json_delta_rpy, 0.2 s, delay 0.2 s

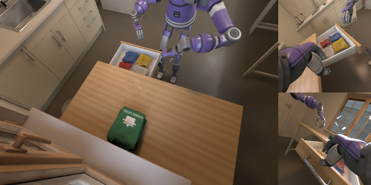R 191 -259 837, 40 39 -83, 71 44 55, 28, tips 15 25 125, 21 69 125, 4 68 125, -12 69 122. L 437 56 933, 1 0 -100, -13 99 0, 40, tips 15 -19 124, 21 -75 125, 4 -74 125, -13 -75 121. Base. Camera 1132 213 1816, -37 -24 -90, -40 91 -8

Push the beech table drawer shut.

{"right": {"position": {"x": -1.9, "y": 0.1, "z": -18.5}, "rotation": {"roll": 1.4, "pitch": -3.2, "yaw": -6.0}}}
